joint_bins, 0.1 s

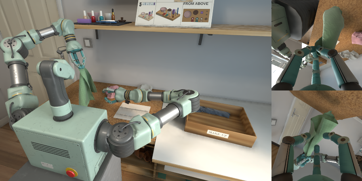R joints 101 46 -107 126 -66 -1 67, 441 30 182, 19 96 -20, -98 19 -1, 40, tips 0 -28 147, 24 14 147, -24 14 147. L joints 145 35 -119 79 -68 123 50, 416 172 364, -20 -36 -91, 61 68 -40, 0, tips 0 5 148, 5 -7 147, -7 -8 149. Torso joints 218. Base. Camera -332 -365 666, 85 22 -47, 25 -97 1

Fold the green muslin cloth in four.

138 123 114 134 149 106 123 72 128 128 128 128 128 128 128 128 128 128 128 128 128 128 128 128 8 128 128 128 128 128 128 128 128 128 128 128 128 128
